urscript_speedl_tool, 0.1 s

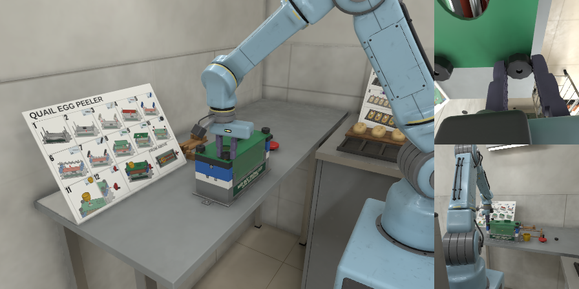R 11 325 740, -1 100 0, 91 1 -41, 26. Base. Camera 474, 0 38 93, 100 0 0

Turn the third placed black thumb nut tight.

speedl(in_tool([0.000, 0.000, 0.000, 0.00, 0.00, 0.23]), a=5)
rq_move(255)
set_base([0.000, 0.000, 0.00])
